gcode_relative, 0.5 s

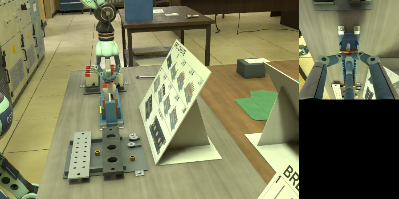R 454 69 112, -2 -3 -100, 86 -52 0, 17, tips 0 -17 146, 14 8 146, -14 8 146. Base. Camera 448 -1238 530, 12 92 -37, 99 -14 -3

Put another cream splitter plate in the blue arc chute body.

G91 G1 X-33.7 Y80.3 Z31.3 A1.5 B-1.3 C0.0 S19.3
